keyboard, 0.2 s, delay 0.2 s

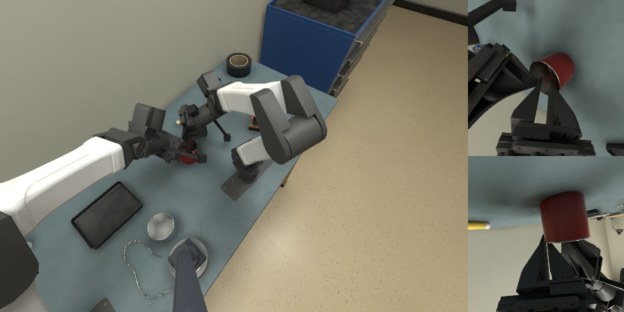R -164 571 404, -85 48 -24, 26 -1 -96, 4. L -160 564 363, 9 80 59, -42 57 -71, 16. Camera 1479, 0 86 51, 100 0 0

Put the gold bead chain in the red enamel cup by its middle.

R> x2 L> a9 r23 s15
